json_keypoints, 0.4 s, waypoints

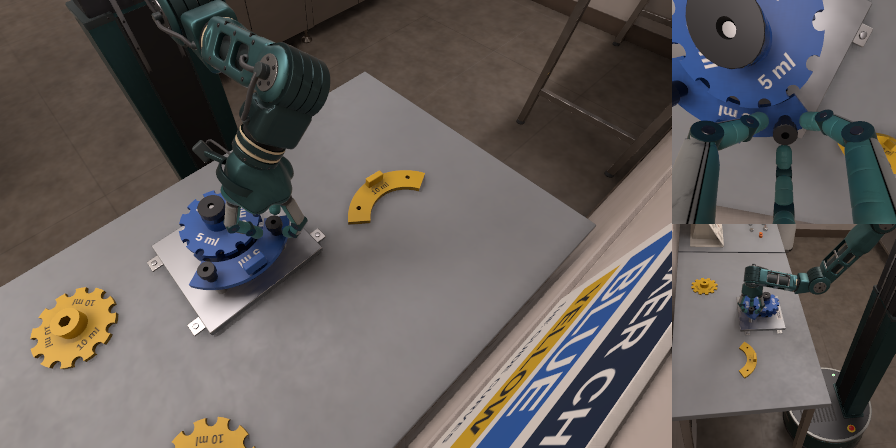R 507 -85 94, -1 1 -100, 17 98 0, 38, tips 0 -28 153, 24 14 153, -23 13 153. Base. Camera 811 -195 575, -42 32 -85, 65 76 -3
{"arm": {"points": [508.1, -85.5, 214.0, 502.4, -113.5, 93.8, 512.5, -56.1, 94.1], "thumb": [0.0, -27.6, 152.6], "index": [24.1, 13.9, 152.5], "middle": [-23.3, 13.5, 152.5]}, "base": [0.0, 0.0, 0.000]}

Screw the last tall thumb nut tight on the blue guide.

{"arm": {"points": [506.6, -85.0, 213.8, 521.7, -103.9, 93.7, 490.3, -65.4, 93.9], "thumb": [0.0, -20.6, 152.6], "index": [19.1, 10.9, 152.5], "middle": [-19.4, 10.5, 152.5]}}
